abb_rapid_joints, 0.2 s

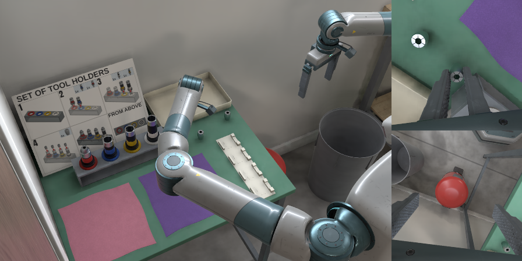R joints 104 54 -88 116 -77 98 -117, 527 -284 208, 0 0 -100, 0 100 0, 128. L joints 87 22 -89 74 -101 89 -90, 745 148 52, 11 9 -99, -60 80 0, 22. Torso joints 670. Base. Camera -102 800 1366, 49 -42 -77, -64 -77 1
T_ROB_R: MoveAbsJ [104.1,53.6,-88.3,115.5,-76.8,98.0,-117.1], vmax, fine, tool0;
T_ROB_R: g_MoveTo 128.0;
T_ROB_L: MoveAbsJ [86.6,22.2,-89.3,74.3,-101.3,88.5,-90.5], vmax, fine, tool0;
T_ROB_L: g_MoveTo 22.4;
Set_torso [670.3];
Set_base [0.0,0.0,0.0];

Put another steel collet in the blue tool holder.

T_ROB_R: MoveAbsJ [104.1,53.7,-88.3,115.6,-76.8,98.0,-117.0], vmax, fine, tool0;
T_ROB_L: MoveAbsJ [90.9,22.3,-87.6,74.5,-98.3,92.8,-91.1], vmax, fine, tool0;
T_ROB_L: g_MoveTo 0.0;
